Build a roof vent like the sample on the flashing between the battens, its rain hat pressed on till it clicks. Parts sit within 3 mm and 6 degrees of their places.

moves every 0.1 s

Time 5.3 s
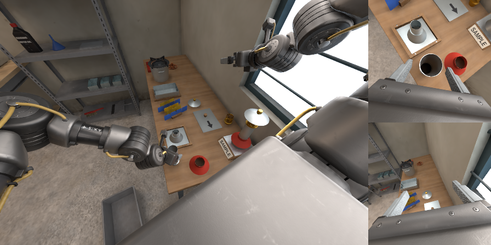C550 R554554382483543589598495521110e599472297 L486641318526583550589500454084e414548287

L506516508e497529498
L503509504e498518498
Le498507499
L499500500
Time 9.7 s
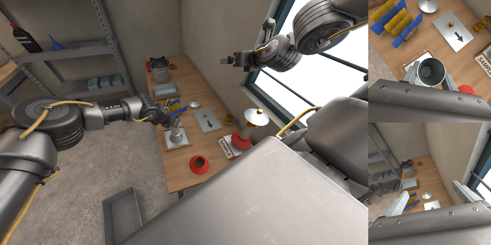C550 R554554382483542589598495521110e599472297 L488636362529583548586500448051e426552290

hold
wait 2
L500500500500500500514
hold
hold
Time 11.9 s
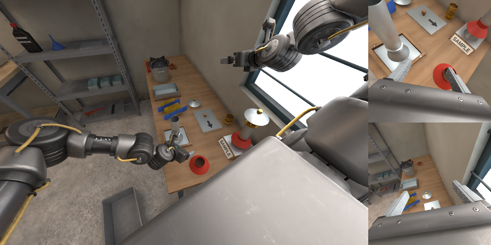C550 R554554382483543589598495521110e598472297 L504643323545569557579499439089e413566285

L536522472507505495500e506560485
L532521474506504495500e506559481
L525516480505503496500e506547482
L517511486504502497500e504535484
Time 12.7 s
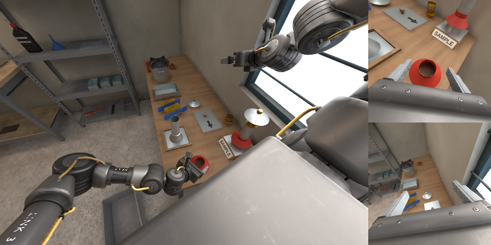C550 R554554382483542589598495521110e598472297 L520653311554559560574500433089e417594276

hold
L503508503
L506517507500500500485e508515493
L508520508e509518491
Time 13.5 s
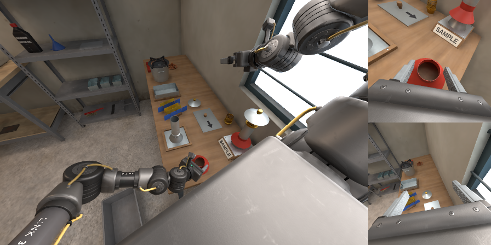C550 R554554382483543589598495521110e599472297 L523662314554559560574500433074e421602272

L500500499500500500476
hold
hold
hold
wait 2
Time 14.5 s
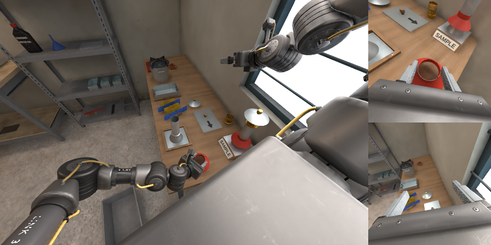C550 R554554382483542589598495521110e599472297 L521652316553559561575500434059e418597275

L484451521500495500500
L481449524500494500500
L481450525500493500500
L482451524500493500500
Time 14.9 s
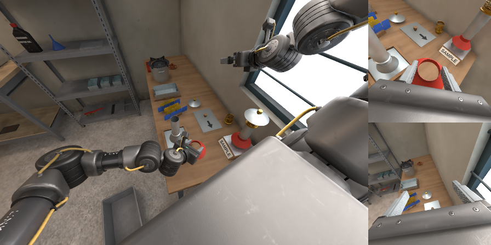C550 R554554382483542589598495521110e599472297 L514631325548559565581500441059e413586279

L482451524500493500500
L480452527500493500500
L476460532500493500500
L471469537500493500500
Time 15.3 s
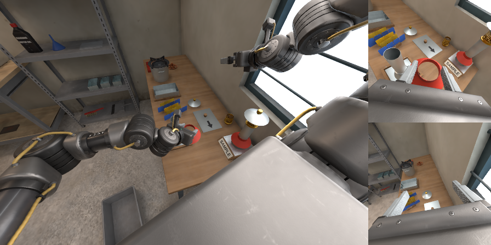C550 R554554382483542589598495521110e598472297 L505612337541559570586500449059e412572283

L466481542500493500500
L465492544501493500500
L468500540501494500500
L474505533501495500500
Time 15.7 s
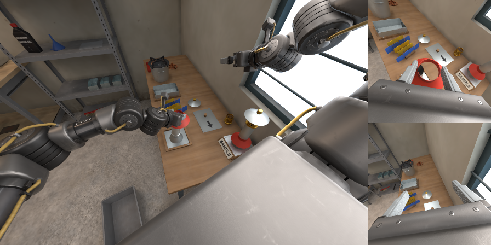C550 R554554382483542589598495521110e599472297 L492607355534559573591500458059e407567283

L484510520500497500500
L492514509500498500500
L497510503
hold
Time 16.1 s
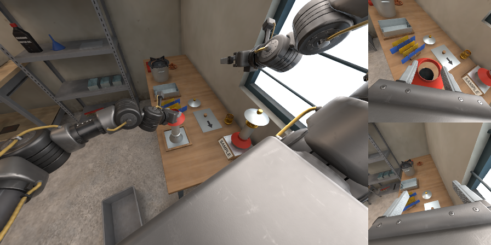C550 R554554382483542589598495521110e599472297 L487612360532559574592500461059e406570282

L500500499
hold
hold
L500500500
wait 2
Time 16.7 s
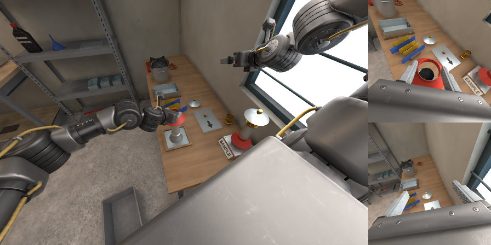C550 R554554382483542589598495521110e599472297 L487612360532559574592500461059e406570282

L501504500
L501510501
L500515501
L500519500
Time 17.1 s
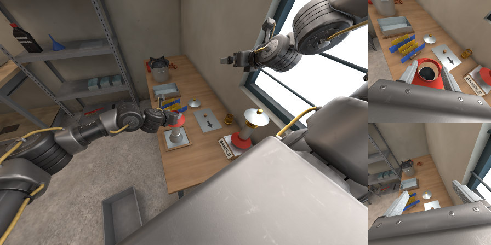C550 R554554382483542589598495521110e599472297 L487616361532559574592500461059e406572281

L500527499
L500534499
L499538500
L500538500500500500500
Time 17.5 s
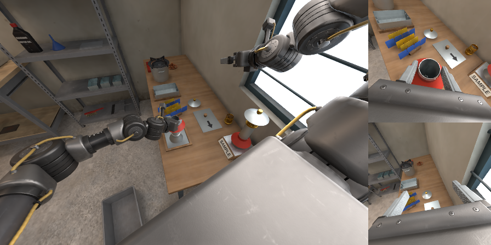C550 R554554382483542589598495521110e599472297 L487627361532559574592500461059e408580279

L500539500
L500538499
L500535499
L500529500
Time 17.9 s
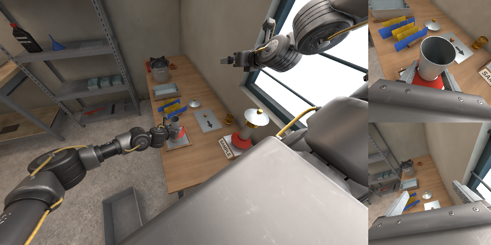C550 R554554382483543589598495521110e599472297 L487645361532559574592500461059e411588277

L500523500
L500516499
L500508499
hold
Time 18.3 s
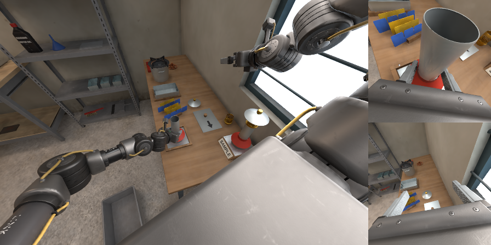C550 R554554382483542589598495521110e599472297 L487652361532559575592500461059e413592276

hold
hold
L500501499499500501513
hold
hold
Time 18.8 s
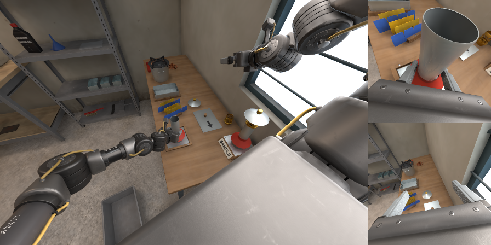C550 R554554382483542589598495521110e599472297 L487652361531559574592500461063e413592276

hold
hold
hold
L498496496500500500512
L495491489
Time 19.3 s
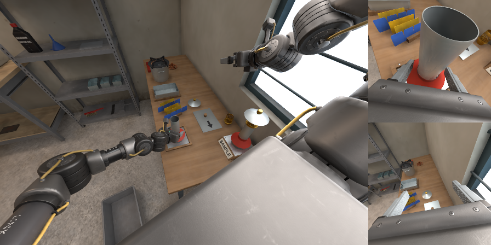C550 R554554382483542589598495521110e599472297 L487652360531559574592500461084e412592276

L491484482
L489476477e474487495
L490468478e474482497
L493460484
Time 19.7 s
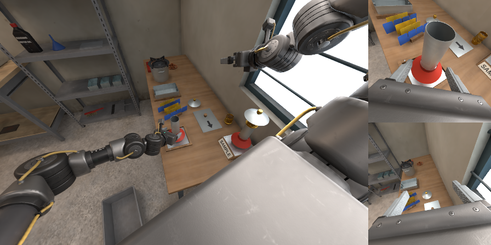C550 R554554382483542589598495521110e599472297 L483642352531559574592500461084e402587274

L497455491
L499450497
L500452500
L500455501
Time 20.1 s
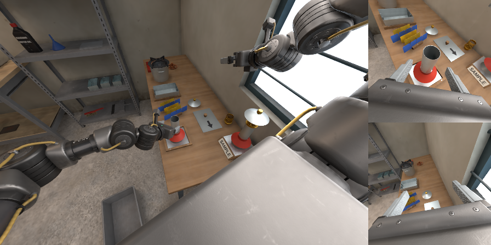C550 R554554382483542589598495521110e599472297 L482623349531559574592500461084e398576276

L500464500
L500474500
L500485500
L500493500
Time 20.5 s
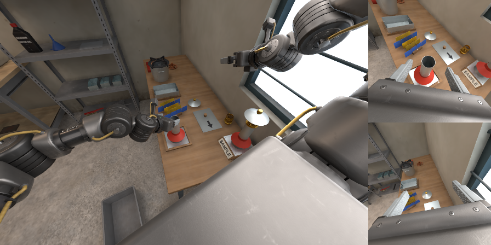C550 R554554382483542589598495521110e599472297 L482611349531559574592500461084e399568279

hold
hold
L500500500 B500500505
B500500518
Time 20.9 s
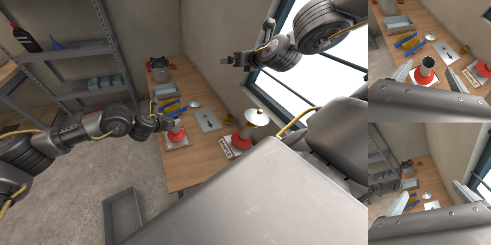C550 R554554382483542589598495521110e598472297 L482611349531559574592500461084e398568278

R499500500 L499500500 B500500536
R497500500 B500500551
R495499500 L496500500 B500500560
R496499500 B500500560
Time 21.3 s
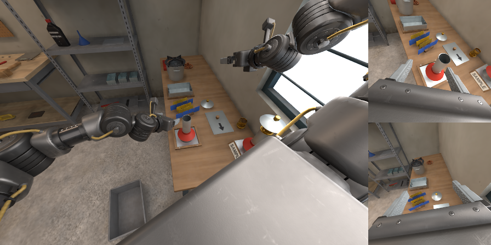C551 R553554382483543589598495521110e598472297 L482611349531560574592500461084e398568278

B500500552
B500500539
R504500499 L503500499 B499500521
hold
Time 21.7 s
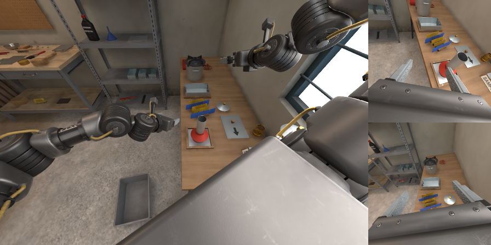C550 R553554382484543589598495520110e598471297 L482611349532559574592500461084e399568278

R504500499 L503500500
hold
hold
R498500500
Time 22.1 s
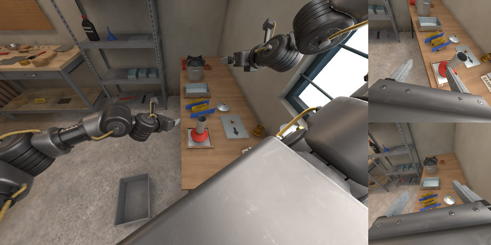C550 R554554382483542589598495521110e598472297 L482611349531559574592500461084e398568279

hold
hold
hold
hold
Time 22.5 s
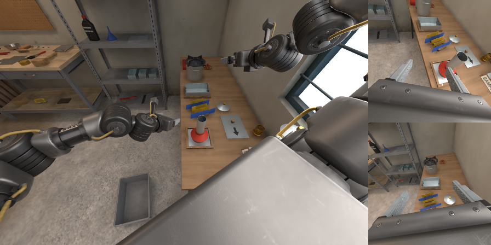C550 R554554382483542589598495521110e599472297 L482611349531559574592500461084e399568279

R500503500e500503500 L500503500e500503500
R499508500e500509500 L499509500e500509500
R499514500e500515500 L499515500e500515500
R500519500e500519500 L500519500e500519500
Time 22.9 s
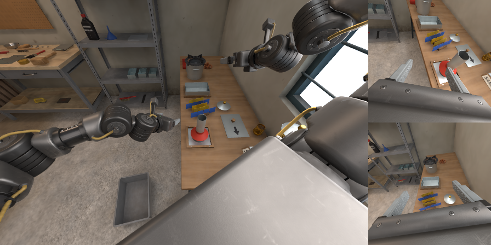C550 R554554382483542589598495521110e599472297 L482611349531559574592500461084e399568279

R500524500e501523503 L500524500e500523499
R500527500e503525505 L500526500e500525499
R500525500e502524503 L500524500e500524499
R500521500e500521499 L500521500e500521500
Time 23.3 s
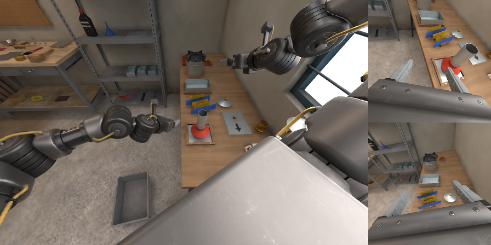C551 R554556382483543589598495521110e599473299 L482612349531560574592500461084e399569278

R500521499e500521500 L500521499e500522500
R500520499e500521499 L500521499e500522500
R500520499e500521499 L500520500e500521500
R500521500e500521500 L500521500e500521500
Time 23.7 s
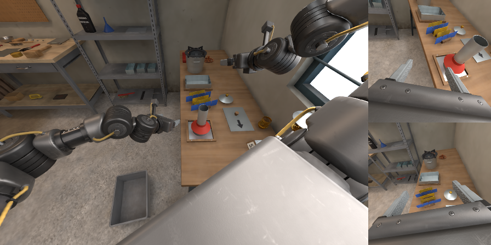C550 R554556382483542589598495521110e600473299 L482612349531559574592500461084e399570278

R500520500e499520500 L500520500e500520500
R500521500e500521500 L500521500e500520500
R500521500e500521500 L499520500e500521500
R499521499e500521500 L500521500e500522500
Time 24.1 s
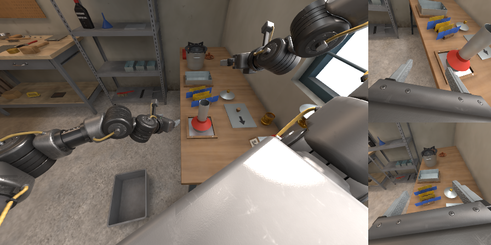C550 R554556382483542589598495521110e600473299 L482613349531559574592500461084e399570278

R500519500e499520499 L500520500e500520500
R500520500e500520499 L500520500e500520500
R500521500e500521500 L500521500e500521500
R500520499e500521499 L500520500e500521500
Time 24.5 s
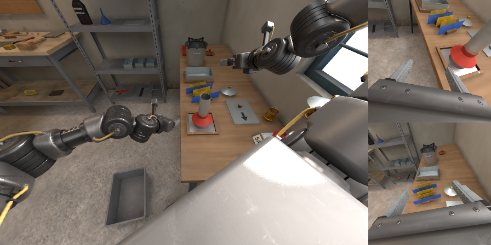C550 R554556382483542589598495521110e599473299 L482612350531559574592500461084e399570278

R500519500e500520499 L500520499e500520500
R500517500e498518497 L500517499e500518501
R500513500e497515494 L500512500e500514501
R499506499e498508495 L500506500
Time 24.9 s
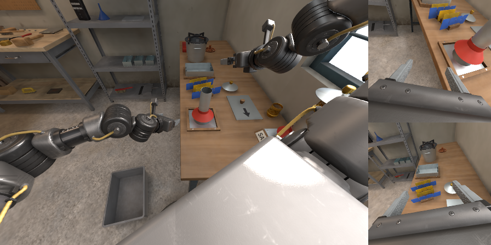C551 R554554382483542589598495521110e599472297 L482611349531559574592500461084e399568278

Re499502499
R500500499
hold
hold
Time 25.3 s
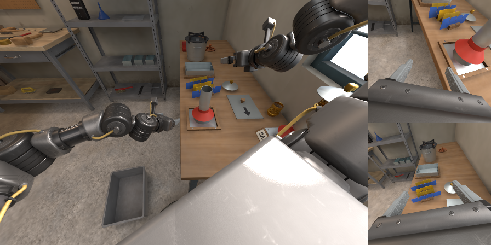C550 R554554382483542589598495521110e599472297 L482611349531559574592500461084e399568279

R501502500499501500472
R509507498496504502500e502501499
R520515496491509505500e508505498
R532525493486514509500e515509499
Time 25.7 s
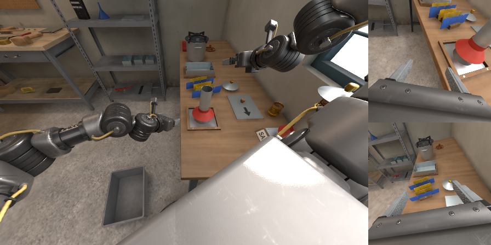C550 R558557381487547587599499515110e600473297 L482611349531559574592500461084e399568279

R542532491483519510500e519513501
R546536490482522510500e521517505
R547536489482524510500e521520507
R547536489482526509500e522523510
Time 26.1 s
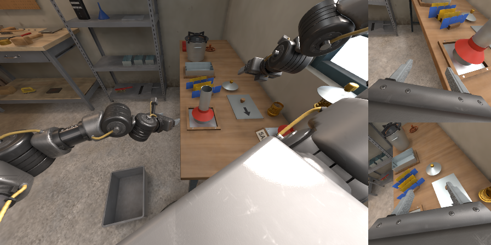C550 R573569378500565576598513488082e610480298 L482611349531559574592500461084e399568279

R548536488482527507500e521526513
R548536488484528506500e510519516 L500500500
R548536488485529505500
R548535487486530503500
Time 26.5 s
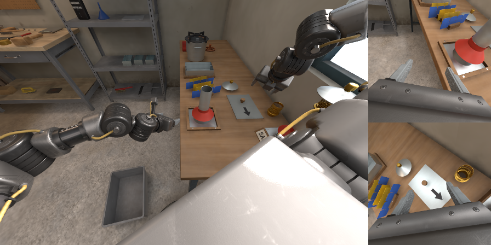C550 R596586373520583551581515443082e615489304 L482611349531559574592500461084e398568279

R547534487487530502500
R544531488489528500500
R540528489491525499500
R530521491493519499500
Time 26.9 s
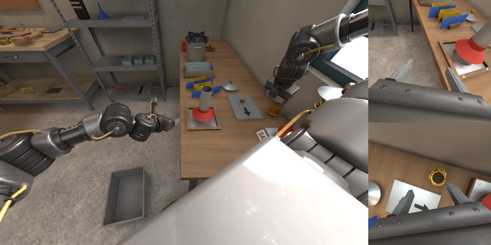C551 R615600368535590525551504414082e614494313 L482611349531559574592500461084e399568279

R520514494495513499500
R509506496498507499500
R503502498
hold
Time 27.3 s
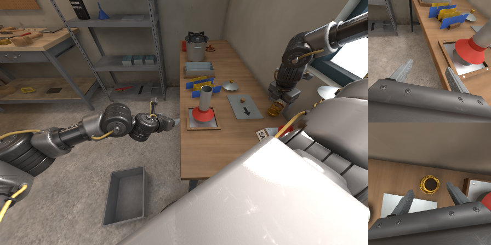C550 R620604366538591517539500408082e614497316 L482611349531559574592500461084e399568279

hold
hold
R502507501
R505514502
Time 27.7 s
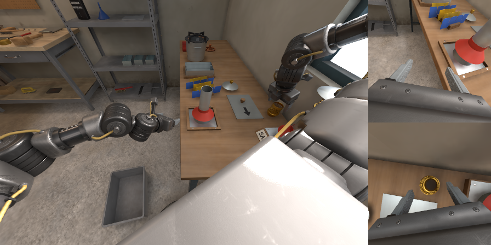C550 R621606366538591517540500408082e614498317 L482611349531559574592500461084e399568279

R508519503
R510520504500500500484
R508519503
R506515503
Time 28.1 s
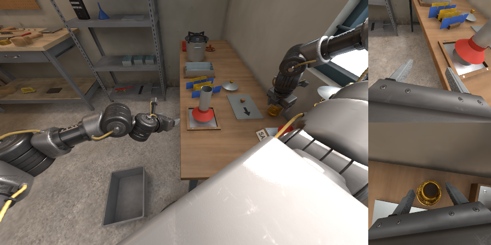C550 R624614368538591517540500408071e617504319 L482611349531559574592500461084e399568279

R503508501
hold
hold
R500499500500500499480
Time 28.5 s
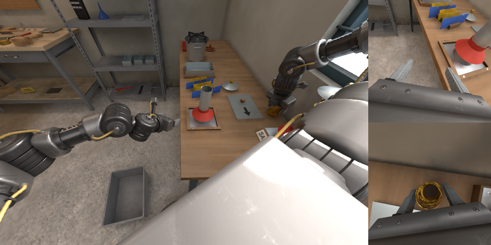C550 R625615368538591517540500408059e618506320 L482611349531559574592500461084e399568279

hold
R500500500500500500500
hold
hold
hold
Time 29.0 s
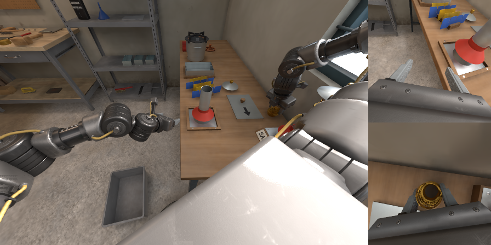C550 R625615368539591517540500408050e617506320 L482611349531559574592500461084e399568279

R499489500
R496478500500498500500
R485472499500493500500
R474471498500488500500e488475490
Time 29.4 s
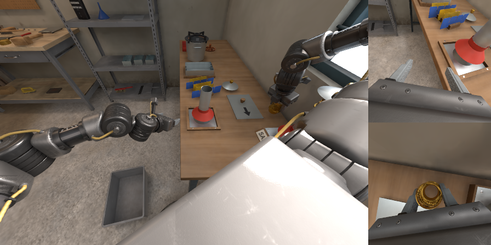C550 R622608368538591518544500410050e616501317 L482611349531559574592500461084e399568279

R466473499500485500500
R461476499500482500500
R460478499500482500500
R461478498500482500500
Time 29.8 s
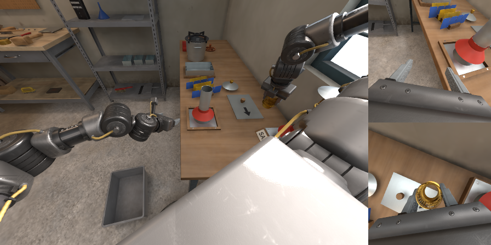C550 R607597367533590527564500423050e611491314 L482611349531559574592500461084e399568279

R460478498500481501500
R459477498500481501500e495488491
R460477499500482500500e498493493
R460478499499482500500e498494494
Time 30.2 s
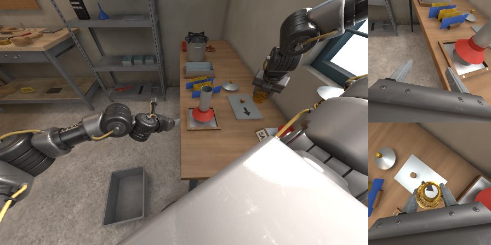C550 R590588367524590535582500443050e608486310 L482611349531559574592500461084e399568279

R459478498499481500500e501498496
R459477498500481500500e499496496
R460478498500481501500e498497498
R459478498500481501500e497497499
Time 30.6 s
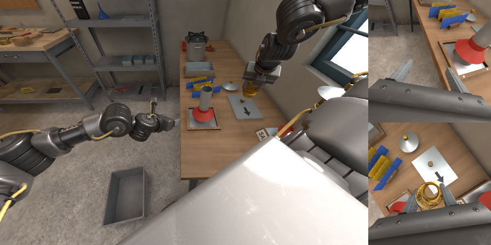C550 R573578366514591540595500469050e607484309 L482611349531559574592500461084e399568279

R459478497500482500500e494494499
R460478497500482500500e493496501
R459477497500482500500e495497503
R460478497500482501500e493496503
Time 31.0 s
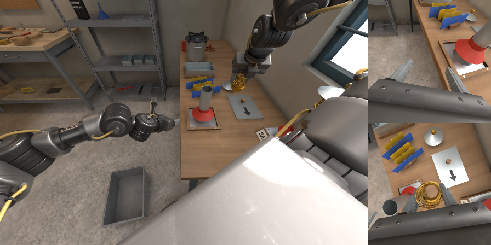C550 R556569364503591542600499495050e604482309 L482611349531559574592500461084e399568279

R459479497500481501500e491497505
R458481497500481501500e490498507
R458487497500482500500e487499511
R458492497500482500500e486502516
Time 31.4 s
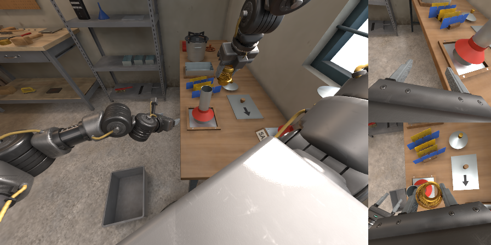C550 R538561363491591541598500522050e599480312 L482611349531559574592500461084e399568279

R461499497500484500500e485502517
R467505498500486501500
R479511498500491501500
R490514498500496501500
